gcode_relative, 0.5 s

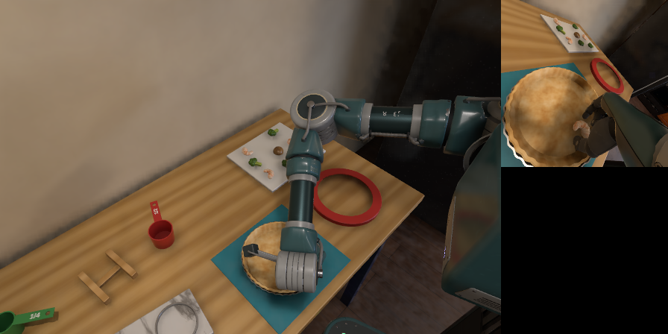R 333 32 849, -1 0 -100, 6 -100 0, 22, tips 15 21 124, 15 73 125, 6 43 74, -10 40 66, -22 39 60. Base. Camera 262 422 1603, 32 -62 -72, -89 -46 0

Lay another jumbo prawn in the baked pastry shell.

G91 G1 X34.7 Y-36.3 Z34.1 A-0.3 B-0.1 C-1.1 S22.0
